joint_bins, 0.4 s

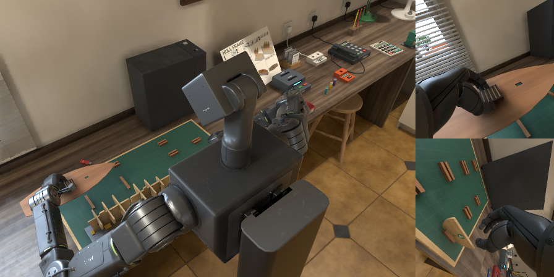R joints 60 57 -103 112 9 -80 72, 466 -315 110, 2 -55 -84, 100 -1 3, 18, tips 13 24 104, 20 54 105, 5 55 105, -8 34 55, -18 33 50. L joints 25 44 -26 82 66 -34 7, 620 291 172, 26 -42 -87, -96 1 -29, 28, tips 12 -19 105, 19 -60 105, 5 -60 105, -8 -36 47, -18 -35 42. Torso joints 807. Base. Camera -317 384 1135, 57 -46 -68, -63 -78 0

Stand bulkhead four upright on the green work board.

128 128 128 128 128 127 128 58 128 128 128 128 128 128 128 128 128 128 128 128 128 128 128 128 128 128 128 129 128 127 43 128 128 128 128 128 128 128 128 128 128 128 128 128 128 128 128 128 140 128
